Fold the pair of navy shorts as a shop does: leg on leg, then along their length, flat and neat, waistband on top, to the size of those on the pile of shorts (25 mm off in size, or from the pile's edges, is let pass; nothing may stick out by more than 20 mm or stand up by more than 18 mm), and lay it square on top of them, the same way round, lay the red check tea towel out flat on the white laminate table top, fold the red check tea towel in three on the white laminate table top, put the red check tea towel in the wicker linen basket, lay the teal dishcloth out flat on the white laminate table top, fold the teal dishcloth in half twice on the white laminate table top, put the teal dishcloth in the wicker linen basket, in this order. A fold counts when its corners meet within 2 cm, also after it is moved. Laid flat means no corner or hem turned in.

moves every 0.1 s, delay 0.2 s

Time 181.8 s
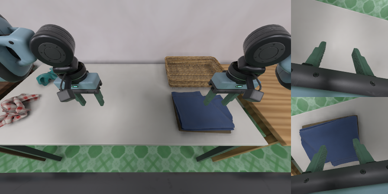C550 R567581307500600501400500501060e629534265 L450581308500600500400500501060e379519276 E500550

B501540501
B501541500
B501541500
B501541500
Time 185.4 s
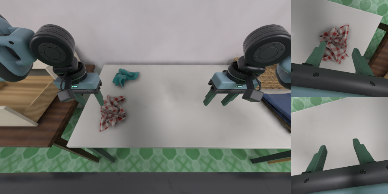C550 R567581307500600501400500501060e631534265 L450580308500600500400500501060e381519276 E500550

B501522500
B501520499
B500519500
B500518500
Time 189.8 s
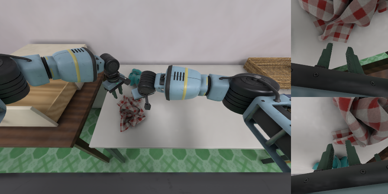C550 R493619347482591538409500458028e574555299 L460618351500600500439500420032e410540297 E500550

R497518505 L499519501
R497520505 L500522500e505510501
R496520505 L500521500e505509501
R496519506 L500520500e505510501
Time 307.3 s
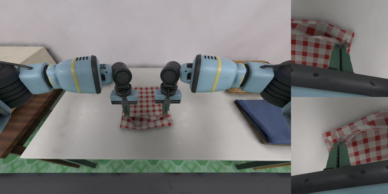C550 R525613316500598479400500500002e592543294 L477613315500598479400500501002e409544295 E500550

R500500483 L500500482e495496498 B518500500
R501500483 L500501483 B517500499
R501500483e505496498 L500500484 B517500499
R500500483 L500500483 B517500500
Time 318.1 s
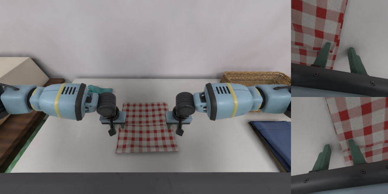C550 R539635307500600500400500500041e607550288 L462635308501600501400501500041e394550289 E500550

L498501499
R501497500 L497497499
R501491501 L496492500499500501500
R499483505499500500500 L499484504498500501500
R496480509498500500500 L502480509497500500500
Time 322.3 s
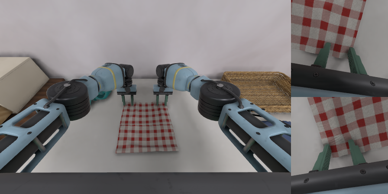C550 R527635345500593463400500500040e555562298 L473635346500593463400500500040e443562299 E500550

R495502500 L504502500500500500495
R495502500500500500495 L504502500500500500495
R496502500 L504502500500500500495
R497502500500500500495 L502502500500500500495
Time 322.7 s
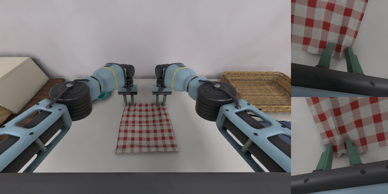C550 R525635345500593463400500500031e552562297 L474635346500593463400500500030e445562299 E500550

L501502500500500500495
R499502500499500500495 L500502500500500500495
L500502500500500500495
R500502500500500500495 L499502500500500500495
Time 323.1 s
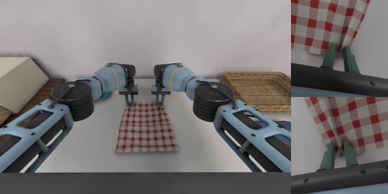C550 R524635346500593463400500500021e550562297 L475635346500593463400500500020e447562298 E500550

L499502500500500501495
R500502500500500500497 L499502500499500501496
L499502500499500500497
R500502500500500500497 L499502500500500500500
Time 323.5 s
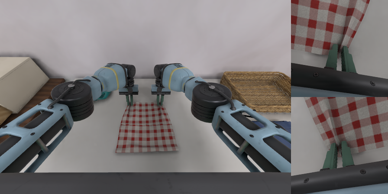C550 R524635346500593462400500500011e549562297 L475635346500593463400500500011e446562298 E500550

L499502500500500500497
hold
hold
R500499500503500500497 L500499499503500501500
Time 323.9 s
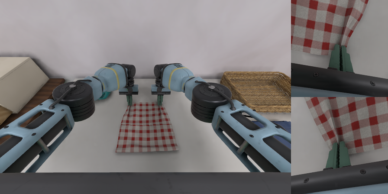C550 R524635346500593462400500500003e549562297 L475635346500593463400500500003e447562298 E500550

R500495497506500500500 L500495497506500501497e462486505
R501490493509500500500e553479508 L499490494509500500500e454480505
R501485490511500500500 L499486490510500500500
R501483489512501500500 L500483488512500500500
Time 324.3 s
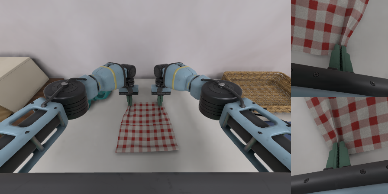C550 R524634345500594466400500500003e558560298 L475634345499594467400499500002e440559299 E500550

R501484489513501500500 L500485488513500500500
R501485489514500500500 L500486489514500500500
R501486488515499500500 L501486488515500500500
R500486487516499500500e525478495 L501485487516500500500e476479494
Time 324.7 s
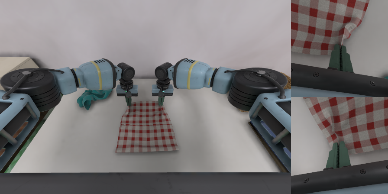C550 R524629341501598481400501501003e577550299 L475628341499598482400499500002e422550300 E500550

R500485486516500501500 L501485486516501500500e481479495
R500485487515500501500 L501485486515501500500
R501489489511500500500 L500489489511500500500
R500492493508500500500 L500492493507500500500
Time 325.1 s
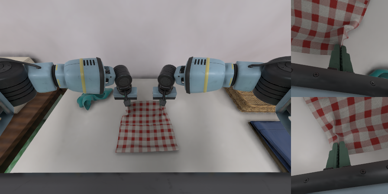C550 R524621335500600508400500500003e588541296 L476621335500600508400500500002e411542297 E500550

R500496497 L500497497504500500500
hold
hold
hold
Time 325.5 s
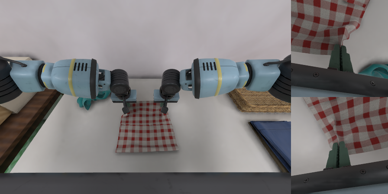C550 R524617332500598521400500500003e592537295 L476617332500598520400500500002e408538296 E500550

B499500500
B490500500
B476500500
L500498497 B461500500
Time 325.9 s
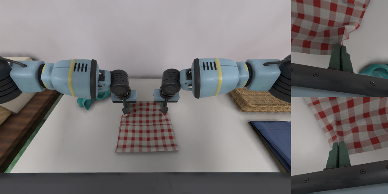C550 R524617331500598520400500500003e592537295 L476617332500598521400500500002e408538296 E500550

B453500500
B453500500
B463500500
B479500499
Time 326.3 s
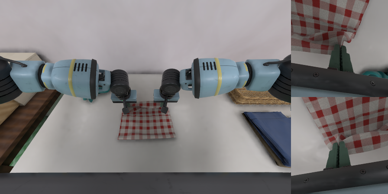C550 R524617332500598521400500500003e592538298 L476617332500598521400500500002e408538299 E500550

hold
hold
hold
hold
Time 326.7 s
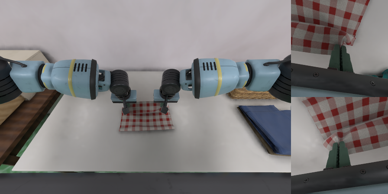C550 R524617332500598521400500500003e592537295 L476617332500598521400500500002e408538296 E500550

hold
hold
hold
hold
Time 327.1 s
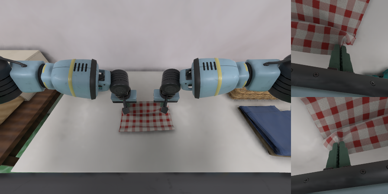C550 R524617332500598520400500500003e592537295 L476617332500598521400500500002e408538296 E500550

hold
R500500499504500500500 L500500499503500500500
R501501498507500500500 L500501498507500500500
R501502496511500500500 L500501496512500500500
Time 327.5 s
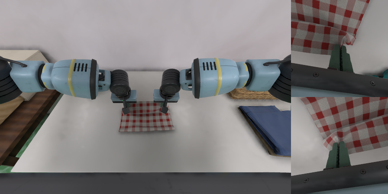C550 R524617332500598521400500500003e592537295 L476617332500598521400500500002e408538296 E500550

R501502495515500500500 L500501494515500500500
R501501495517500500500 L500502494516500501500
R501501495516500500500 L501502494516500501500
R500502494516500500500e498505501 L501502493516500500500e502505501
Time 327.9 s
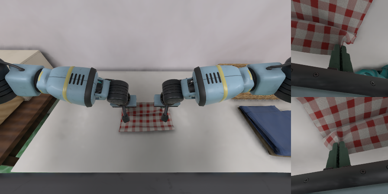C550 R524618330500593536400500500003e594538294 L476618330500593536400500500002e406538295 E500550

R500502494516500499500 L501501493516500500500e502508501
R500502493516500499500 L501502492516500500500e505510502
R501504491514500500500 L501504491514500500500
R501508489511500501500 L501508488511500500500
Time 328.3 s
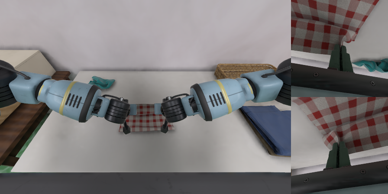C550 R525619327500580559400500500003e594540294 L476619327500580560400500500002e407541296 E500550

R500511487508500500500 L501510486508500500500
R500513485506500500500 L501513485506500500500
R500513485505500500500 L501514485505500500500
R501515486 L500515486e508514501
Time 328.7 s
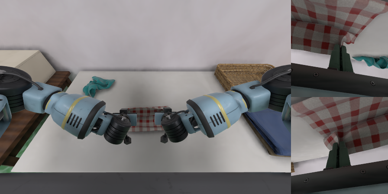C550 R525622322500571571400500500003e592546295 L476622321500570571400500500002e409548296 E500550

R500516488 L500516487501500501500e507512501
R500514491 L500514490e505511500
R500511494 L500510494499500500500e503509499
R500506497 L500506497e500503500
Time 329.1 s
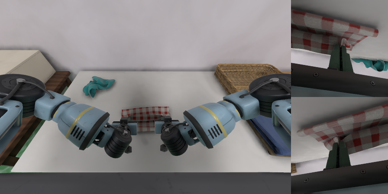C550 R525629316500568573400500500003e590554295 L477629315500568574400500500002e412554297 E500550

hold
hold
hold
R501500499 L500500500501500500500
R501498497504500500500 L499499500504500500500
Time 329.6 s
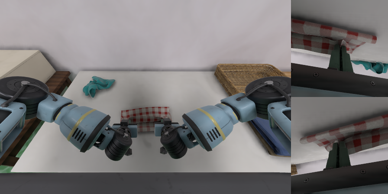C550 R525631315500568573400500500003e589556295 L477631314500568573400500500002e413556297 E500550

R500497494508499500500 L500497499507500500500
R499496493509499500500e491507501 L500496499509500500500
R499496494509500500500e490506502 L501496499509500500500
R500498496 L501498499506500500500
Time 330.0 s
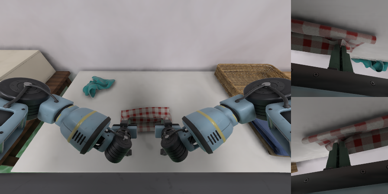C550 R525630314500564577400500500003e588558295 L477630314500564577400500500002e414557296 E500550

L500499500
hold
hold
hold
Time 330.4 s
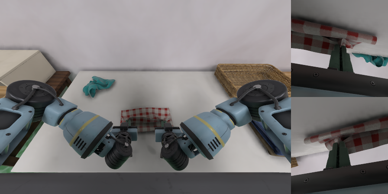C550 R525629312500558582400500500003e586559295 L477629314500557582400500499002e416560297 E500550

hold
R502500499501500500527 L498500500500500500528
R504500499 L496500499
R505500499500500500500 L495500499
R505500499e509504496 L495500499
R505500499e511507495 L496500499
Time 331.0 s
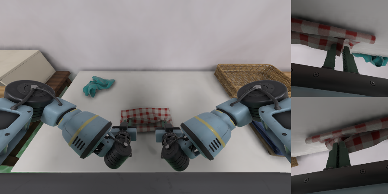C550 R525629312500557582400500500003e586559295 L476629314500557582400500499016e415559296 E500550

R504500499e510507495 L496500498e494503497
R502500499 Le494504497
hold
R500500500
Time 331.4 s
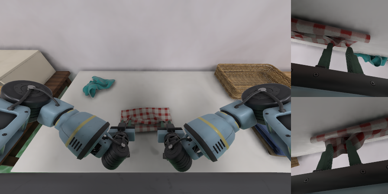C550 R528629311500557582400500500030e590561293 L474629313500557582400500500030e413560296 E500550

hold
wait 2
R501498496498500500500 L499498495498500500500
R502496491497500500500 L499496490497500500500
R502492485495500500500 L498493484495500500500
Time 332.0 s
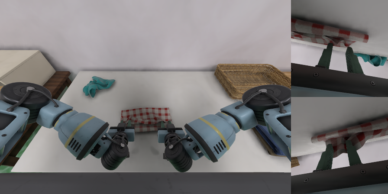C550 R528629311500557582400500500030e591562293 L474629313500557582400500499030e412560295 E500550

R503490482493500500500 L498491480493500500500e496494500
R502489485490500500500 L498490483490500500500e494489500
R501491489487500500500 L498490488488500500500e490485500
R501490493486500500500 L498490491486500500500
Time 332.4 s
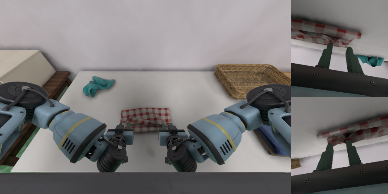C550 R529626305500563578400500500030e593560292 L473626307500563577400500500030e410559295 E500550

R501489494485500499500e510480499 L499489492485500500500
R501488494484500499500e509477499 L500488492484500500500
R500489494485500500500 L500489492485500500500
R501491495488501500500 L500491494488500500500
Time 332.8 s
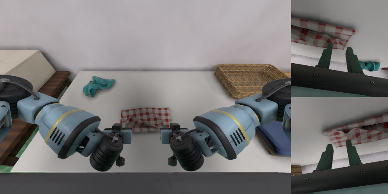C550 R529621302500577563400500500030e598553292 L472621302500577563400500500030e405552295 E500550

R501493496491501500500 L499493496491500500500
R500496498495500500500 L499496498495500500500
hold
hold
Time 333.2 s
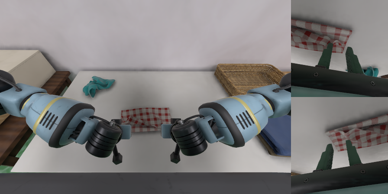C550 R529617299500588548400500500030e601547291 L472617299500588548400500500030e402546293 E500550

hold
L503501504497499500525
L507501509494500500500
L511501515492500500500
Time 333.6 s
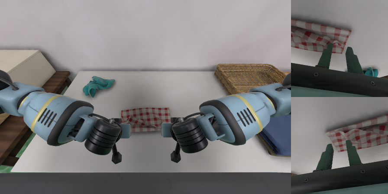C550 R529617299500588547400500500030e601546291 L472617299500589546400500500030e401546293 E500550

L514502520489500500500e509493504
L515501521488500500500e512493505
L516501521488500500500e514496506
L515502520488500500500
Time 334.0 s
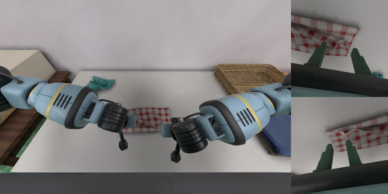C550 R529617299500588547400500500030e601547291 L476618305500593536400500500055e404544294 E500550

L514502521488500499500
L512504522489500499500
L509507523491500500500
L508508523492500500500
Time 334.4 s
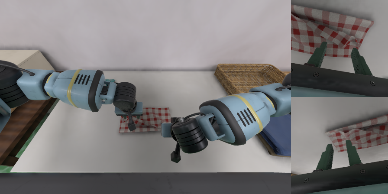C550 R529616299500588547400500500030e601546291 L484618315500599516400500500055e409543297 E500550

L507509522492500500500
L506513519493500500500e516508503
L504517514495500500500e514509502
L502522506e507512500
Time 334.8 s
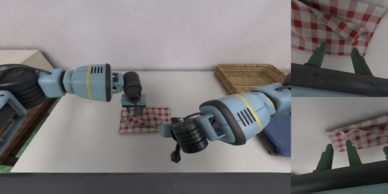C550 R529617299500588547400500500030e601546291 L487621324500600505400500500055e416547298 E500550

L499524497e502513499
L496516485e494507498
L494505477
L493501473
